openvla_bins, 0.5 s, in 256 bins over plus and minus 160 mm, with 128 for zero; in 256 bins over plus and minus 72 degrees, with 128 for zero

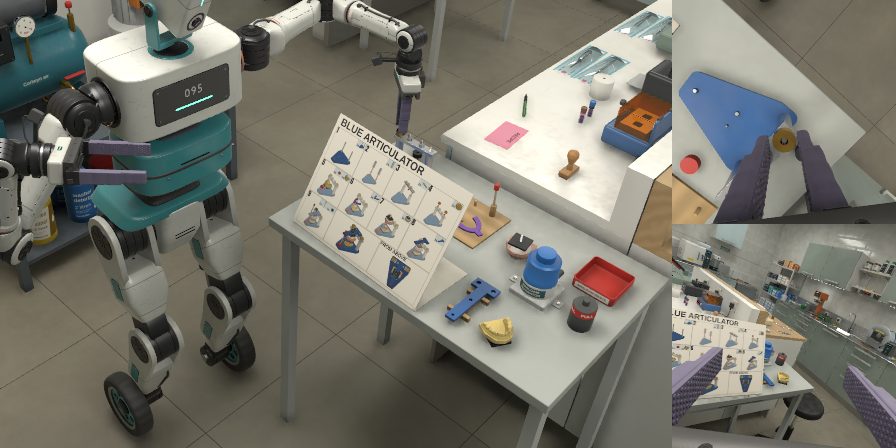R -373 -118 1624, 99 2 16, 13 45 -88, 128. L 178 -270 2288, -5 76 65, -11 -65 75, 29. Base. Camera 2218, 5 -77 -64

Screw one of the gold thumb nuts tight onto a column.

128 128 128 128 128 128 255 128 133 132 132 71 80 58 128 128 128
